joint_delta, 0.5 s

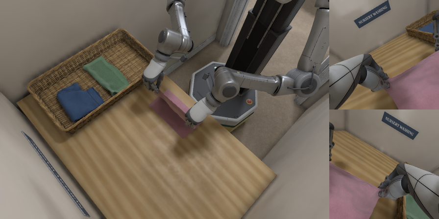R joints 45 14 -55 80 18 -65 60, 708 31 147, -2 14 -99, 99 13 0, 0, tips 17 42 136, 27 54 136, 6 51 135, -11 51 132. L joints 24 31 -32 98 17 -70 51, 680 235 146, 2 -14 -99, -99 -13 -1, 0, tips 17 -40 136, 24 -54 136, 6 -52 136, -11 -51 131. Torso joints 892. Base. Camera 1070 496 1089, -31 -34 -89, -80 60 6

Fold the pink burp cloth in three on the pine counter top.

R492513507558498457506501t503522492i495487495m500495497 L491509507551502462507500t503478492i498512495m500507496r500499500 B500500500
